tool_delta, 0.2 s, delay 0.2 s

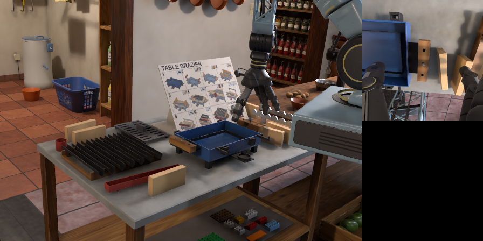R 296 477 1490, -3 100 -3, 75 5 66, 152, tips 0 -91 176, 30 124 157, 0 90 178, -30 124 158. Base. Camera 599, 2 33 94, 100 -5 0

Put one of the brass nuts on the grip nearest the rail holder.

R505523464500501519487t500510500i500500500m500488500r500501499
